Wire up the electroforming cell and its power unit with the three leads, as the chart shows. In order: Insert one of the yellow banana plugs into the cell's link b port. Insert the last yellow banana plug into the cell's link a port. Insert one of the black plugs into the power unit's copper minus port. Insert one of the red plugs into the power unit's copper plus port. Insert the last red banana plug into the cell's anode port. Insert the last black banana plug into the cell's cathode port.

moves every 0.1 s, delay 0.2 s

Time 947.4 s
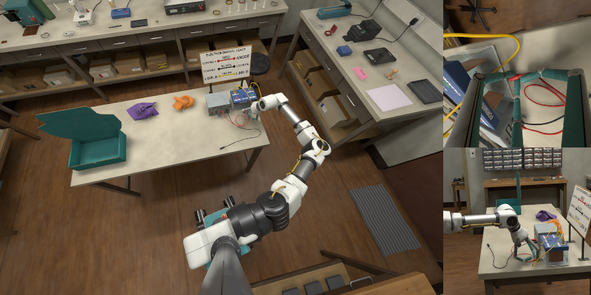C567 R544747428474588541451524416013t500489700i512507667m489507700e609676321

Rt500510497m514491496
Rt500511495m516489493
Rt500512495m515488493
Rt500512494m514487493
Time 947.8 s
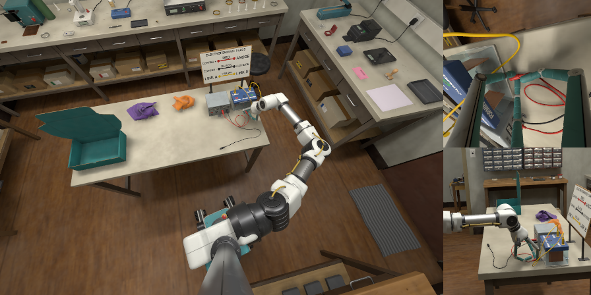C567 R544747428474587541451524416011t500490700i512507667m490507701e609676321

Rm514485493
Rm514484493
Rt500511497m513483493
hold
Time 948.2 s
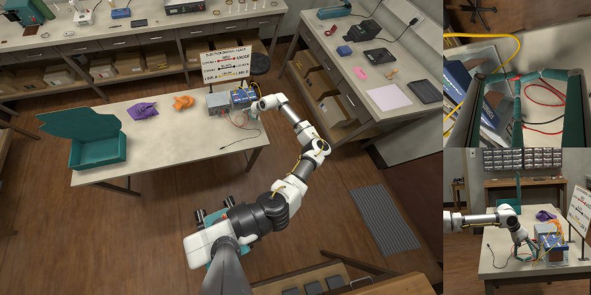C567 R544747428474587541451524416010t500492698i512507667m490507701e609676321

hold
R501496494
R502492489
R502483489
